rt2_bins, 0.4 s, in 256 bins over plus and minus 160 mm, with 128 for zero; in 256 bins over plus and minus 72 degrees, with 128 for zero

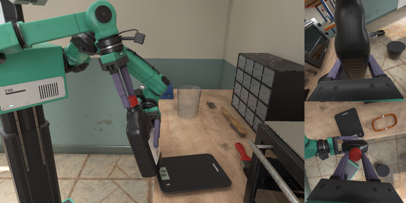R 520 128 265, 24 17 -95, 51 -86 -3, 39. L 557 151 125, 62 -69 -36, -78 -55 -29, 57. Camera 987 -247 491, -66 66 -36, 70 71 1

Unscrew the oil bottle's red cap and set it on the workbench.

0 128 128 128 128 128 128 163 128 128 128 128 128 128 107
